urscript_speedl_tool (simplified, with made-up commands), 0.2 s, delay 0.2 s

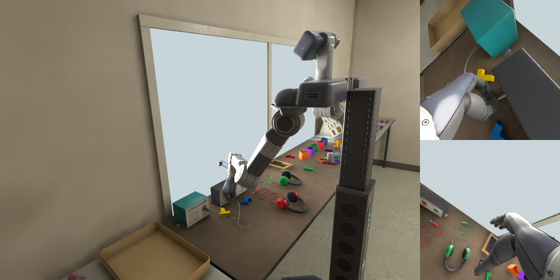R 486 260 1444, 0 100 0, -73 0 69, 96, tips 15 -12 123, 21 106 124, 4 106 125, -13 107 122, -28 104 102. L 79 669 1200, 23 94 25, 62 -34 71, 10, tips 14 -33 124, 24 -57 126, 6 -58 125, -10 -42 56, -22 -42 51. Base. Camera 1489, -2 25 97, 100 7 0

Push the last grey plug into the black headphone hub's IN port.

right: speedl(in_tool([0.000, 0.000, 0.000, 0.00, 0.00, 0.00]), a=5)
right: rq_move(0)
right: set_thumb([0.000, 0.000, 0.000])
right: set_index([0.000, 0.000, 0.000])
right: set_middle([0.000, 0.000, 0.000])
right: set_ring([0.000, 0.000, 0.000])
right: set_little([0.000, 0.000, 0.000])
left: speedl(in_tool([0.005, 0.000, -0.002, 0.00, 0.00, 0.00]), a=5)
left: rq_move(255)
left: set_thumb([0.007, 0.004, -0.004])
left: set_index([0.002, 0.007, -0.005])
left: set_middle([0.002, 0.005, -0.005])
left: set_ring([0.002, -0.008, -0.003])
left: set_little([0.000, 0.000, 0.000])
set_base([0.000, 0.000, 0.00])
